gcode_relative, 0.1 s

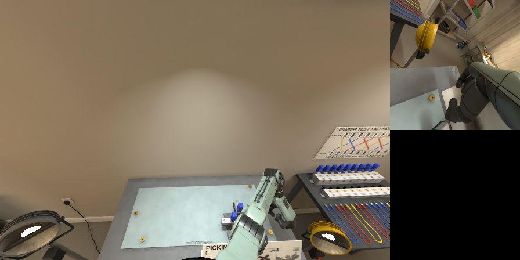R 461 -412 152, -18 20 -96, -74 -67 0, 20, tips 22 29 128, 23 83 130, 8 52 89, -13 49 79. Base. Camera 116 5 995, 80 5 -60, 7 -100 0

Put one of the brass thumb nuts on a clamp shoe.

G91 G1 X-4.2 Y0.7 Z-16.0 A0.2 B0.3 C-0.9 S21.3
